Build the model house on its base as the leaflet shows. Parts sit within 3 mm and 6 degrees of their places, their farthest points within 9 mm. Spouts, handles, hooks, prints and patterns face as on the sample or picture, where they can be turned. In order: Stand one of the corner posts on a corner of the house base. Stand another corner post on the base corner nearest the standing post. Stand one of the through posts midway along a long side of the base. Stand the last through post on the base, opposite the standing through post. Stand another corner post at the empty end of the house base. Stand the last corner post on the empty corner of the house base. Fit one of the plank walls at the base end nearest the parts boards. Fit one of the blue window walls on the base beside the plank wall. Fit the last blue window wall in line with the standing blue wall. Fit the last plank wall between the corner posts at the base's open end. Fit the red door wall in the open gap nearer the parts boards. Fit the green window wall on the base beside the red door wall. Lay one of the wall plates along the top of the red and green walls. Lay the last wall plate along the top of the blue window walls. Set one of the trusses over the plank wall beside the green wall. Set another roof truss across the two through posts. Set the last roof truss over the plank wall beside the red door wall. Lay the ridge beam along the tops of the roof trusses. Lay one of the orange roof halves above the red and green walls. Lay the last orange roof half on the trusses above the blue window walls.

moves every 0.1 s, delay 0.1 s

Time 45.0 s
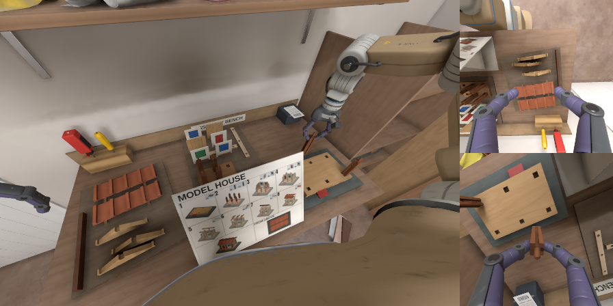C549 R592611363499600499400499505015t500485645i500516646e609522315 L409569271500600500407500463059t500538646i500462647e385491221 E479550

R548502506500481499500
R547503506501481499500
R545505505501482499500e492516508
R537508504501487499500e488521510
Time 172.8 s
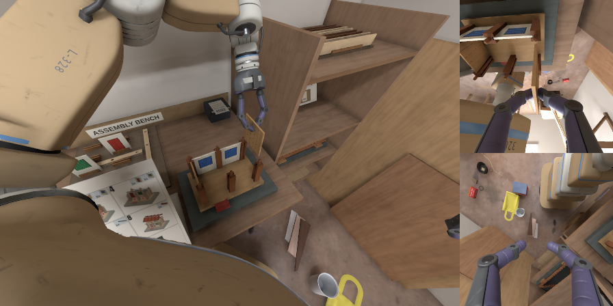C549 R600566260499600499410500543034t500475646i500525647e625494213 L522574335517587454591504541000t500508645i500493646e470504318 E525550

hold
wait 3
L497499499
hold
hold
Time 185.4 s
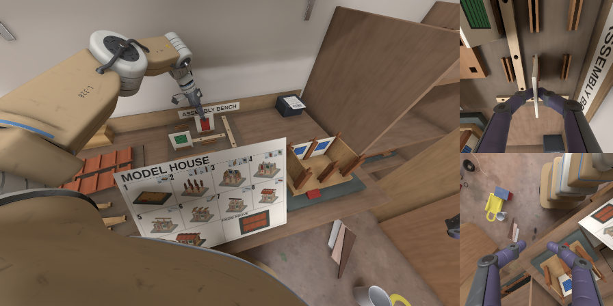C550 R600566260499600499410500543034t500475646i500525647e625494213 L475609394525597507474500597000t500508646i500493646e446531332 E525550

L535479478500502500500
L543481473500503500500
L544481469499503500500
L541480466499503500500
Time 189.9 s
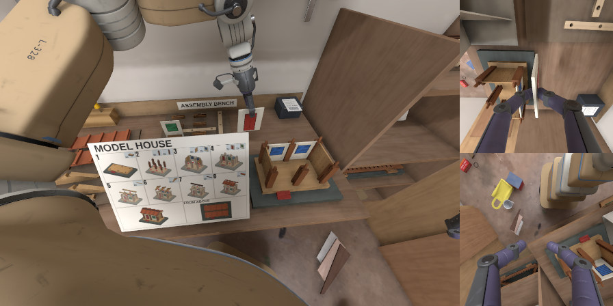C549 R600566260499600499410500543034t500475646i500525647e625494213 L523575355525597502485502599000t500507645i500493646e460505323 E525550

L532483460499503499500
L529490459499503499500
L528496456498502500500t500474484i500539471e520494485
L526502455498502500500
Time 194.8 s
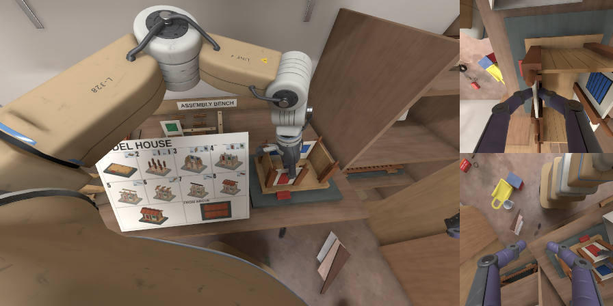C549 R600566261499600499410500543034t500475646i500525647e625494213 L551605317525597496492506600004t500510646i500490647e480521319 E525550

L498474500t500507500i500493500
L497470500t500502500
L497462501500500499500
L496454502500500498500
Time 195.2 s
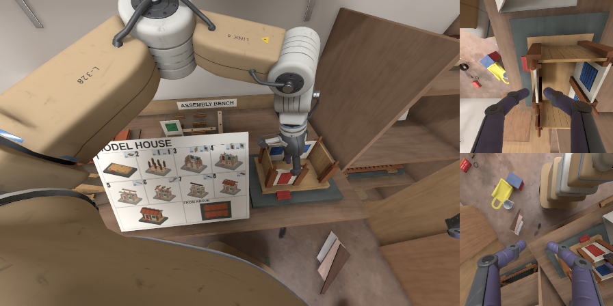C549 R600566261499600499410500543034t500475646i500525647e625493213 L551595317526597496492506600022t500520646i500481647e479514318 E525550

L493450505501499498500
L490448508501499498500
L485449514500500497500
L479454520500500497500
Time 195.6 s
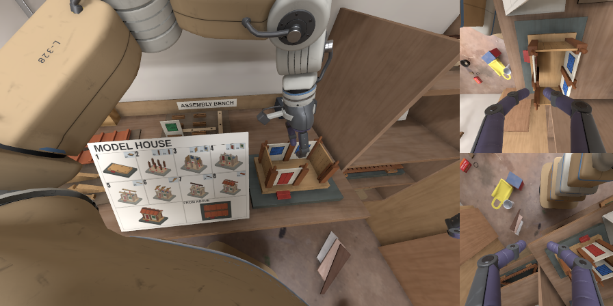C549 R600566261499600499410500543034t500475646i500525647e625493213 L549575320529596498491505599022t500520646i500481647e474503316 E525550

L472466528501500498500
L466477534501500498500
L461490535501500498500
L459499534501500498500e465501511
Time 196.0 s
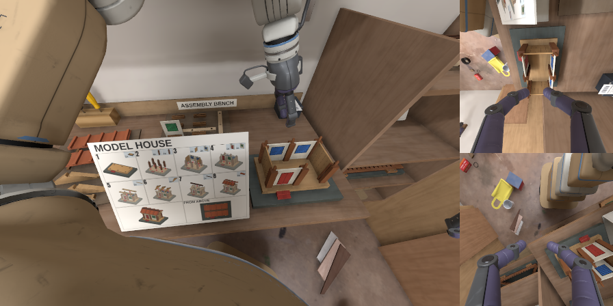C549 R600566261499600499410500543034t500475646i500525647e625493213 L538560331532595499491505600022t500520646i500481647e462497317 E525550

L456507531501500498500e462505512
L453511527501499498500e459509512
L452515523501499498500e457513511
L452518519500500498500e458515508
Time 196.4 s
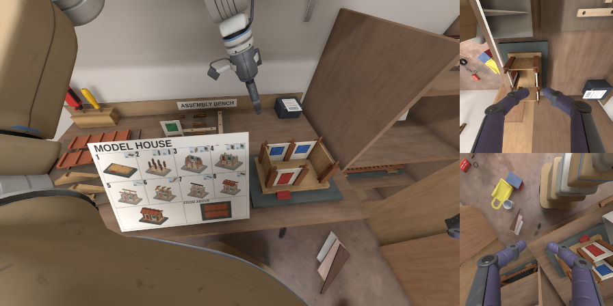C549 R600566261499600500410500543034t500475646i500525647e625494213 L520562345536593500491504600022t500520646i500481647e444499322 E525550

L451522516500500498500
L452523514501500498500
L453523512501500498500
L452523512501499498500
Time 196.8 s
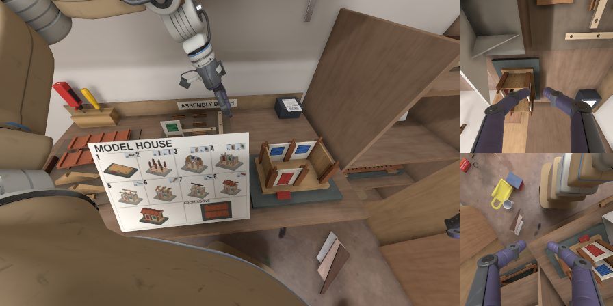C549 R600566261499600499410500543034t500475646i500525647e626494213 L501571352539592501491503600022t500520646i500481647e425506324 E525550

L451522514501499498500
L452520516501500498500
L453518520501500498500
L453515522501500498500e482510493
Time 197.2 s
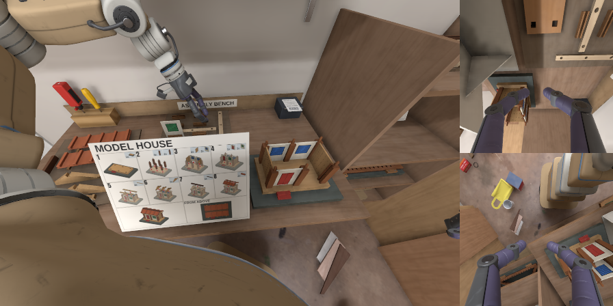C549 R600566261499600499410500543034t500475646i500525647e626494213 L481581359542591502491502600022t500520646i500481647e409515321 E525550

L454512524501499498500
L455509526501499498500
L456509528501499499500
L456508530502500499500
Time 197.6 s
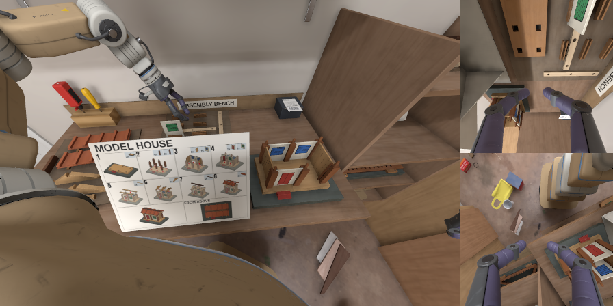C549 R600566261500600499410500543034t500475646i500525647e626494213 L461587370546589503490502600022t500520646i500481647e402519319 E525550

L458509530502500498500
L458513529501499498500
L465519525501499499500e533518521
L473524520502499499500e532527519
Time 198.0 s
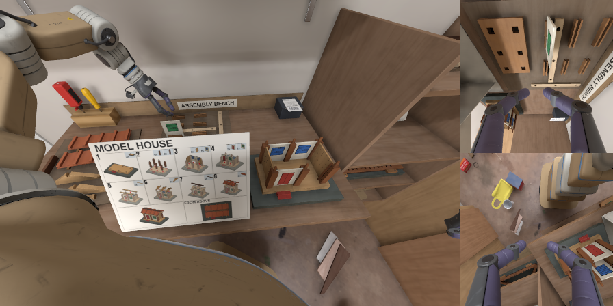C549 R600566261500600499410500543034t500475646i500525647e626494213 L442592383549587504490502599022t500520646i500481647e408522323 E525550

L485525511e519526512
L493521503501500500500e507518505
L498512499
hold
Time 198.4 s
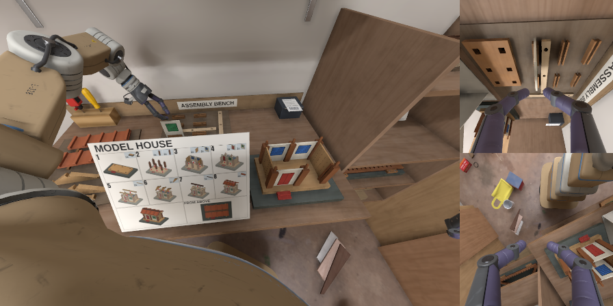C550 R600566260500600499410500543034t500475646i500525647e626494213 L434603388550586505490501599022t500520646i500481647e416531328 E525550

hold
hold
hold
hold
L503497497
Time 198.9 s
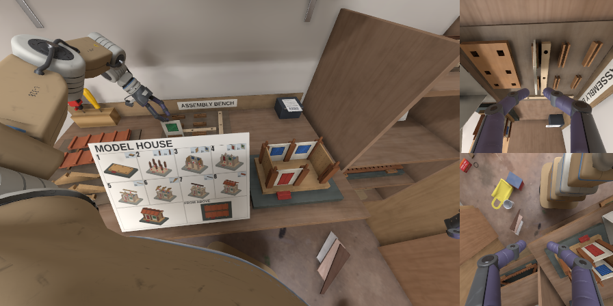C549 R600566261500600499410500543034t500475646i500525647e626494213 L434604389550587505490500599022t500520646i500481647e416532328 E525550

L504497496
hold
hold
hold
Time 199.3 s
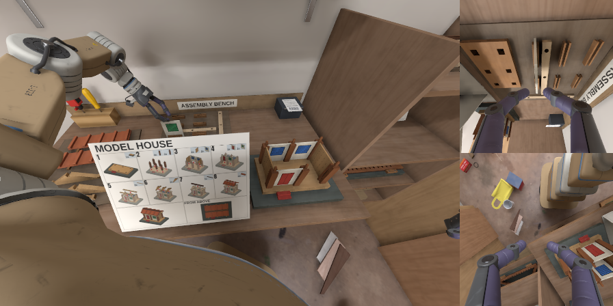C549 R600566261500600499410500543034t500475646i500525647e626494213 L435604388550587505489500599022t500520646i500481647e415531328 E525550

L501510498
L501521498
L501523498
L500519498
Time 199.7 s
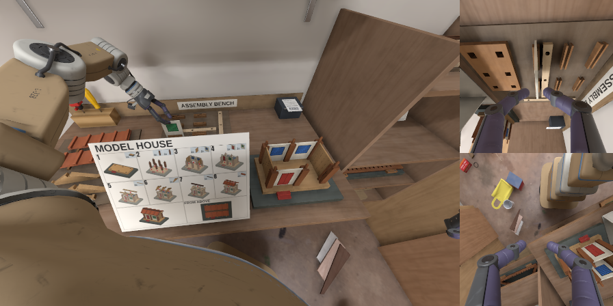C549 R600566261500600499410500543034t500475646i500525647e626494213 L435609388550587505490501599022t500520646i500481647e416534328 E525550

L500511498
hold
hold
L501498498
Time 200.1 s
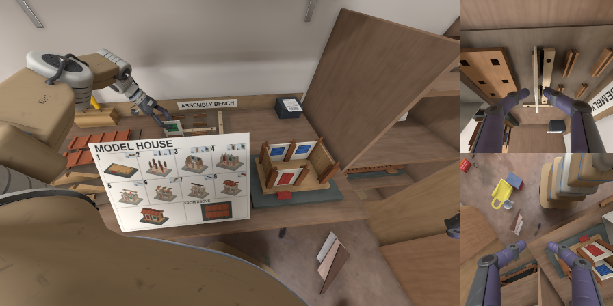C549 R600566261500600499410500543034t500475646i500525647e626494213 L435614388550587505489500599022t500520646i500481647e416538328 E525550

Lt500496500i500505500
hold
Lt500496500i500505500
Lt500496500i500505500
Lt500496500i500505500
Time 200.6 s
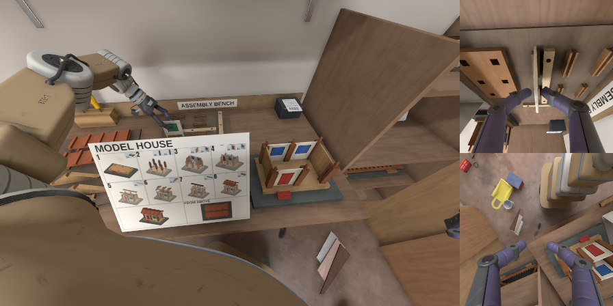C549 R600566261500600499410500543034t500475646i500525647e626494213 L435614388550587505489500599014t500516646i500485647e416538328 E525550

Lt500496500i500505500
Lt500496500i500506500
Lt500496501i500506500
Lt500496500i500506499
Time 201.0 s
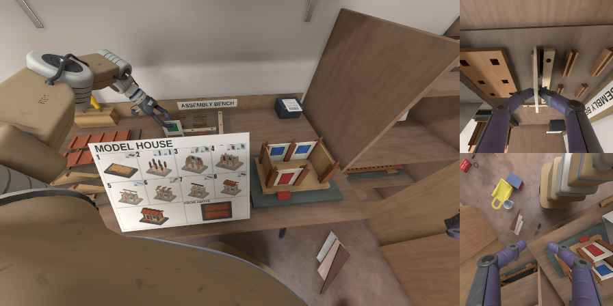C549 R600566261500600499410500543034t500475646i500525647e626494213 L435614388550587505489500599003t500511646i500490647e416538328 E525550

Lt500491495i500515492
Lt500481489i500529482
Lt500474482i500538471
L501496498t500474484i500537473
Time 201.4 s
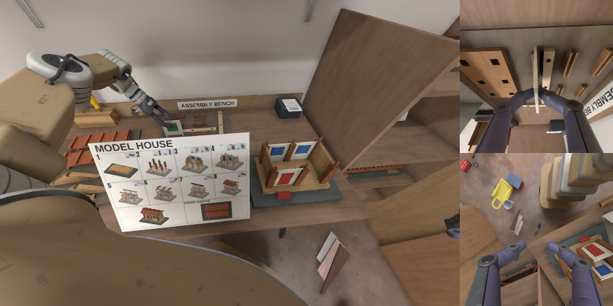C549 R600566261500600499410500543034t500475646i500525647e626494213 L435614388550587505489500599000t500509646i500493646e416538328 E525550

L500489498t500474484i500537473
L501480497
L504474492
L509473486
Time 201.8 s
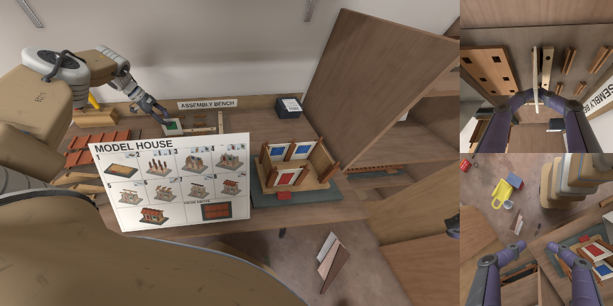C550 R600566261500600499410500543034t500475646i500525647e626494213 L435611388550587505489500599000t500508645i500494646e415535328 E525550

L518476474500499500500
L526480464
L531480461500499500500
L535481461500498500500
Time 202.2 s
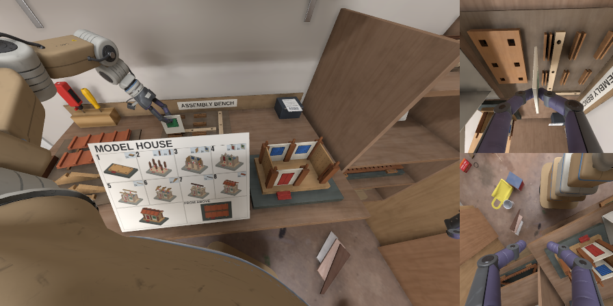C549 R600566260500600499410500543034t500475646i500525647e626494213 L442601379549587506488500599000t500508645i500494646e401530320 E525550

L538481463
L539480465499498500500
L538480468
L536481471499499499500e502492501
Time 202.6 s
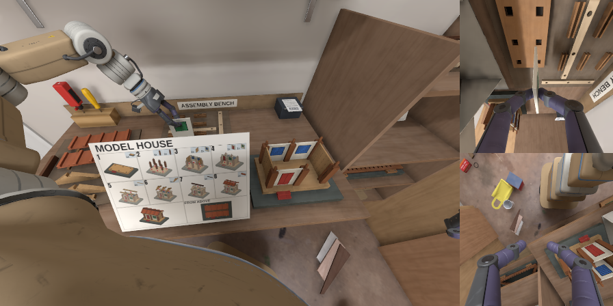C549 R600566261500600499410500543034t500475646i500525647e626494213 L457594365548587508485499599000t500508645i500494646e393530314 E525550

L529484477499499499500
L521488483
L511493490
hold
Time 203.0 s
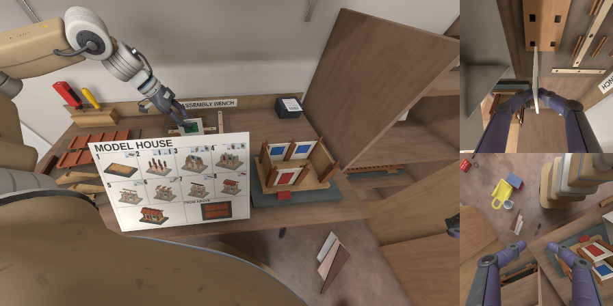C549 R600566261500600499410500543034t500475646i500525647e626494213 L469587356548587509483499599000t500508645i500494646e393527314 E525550

hold
hold
hold
hold
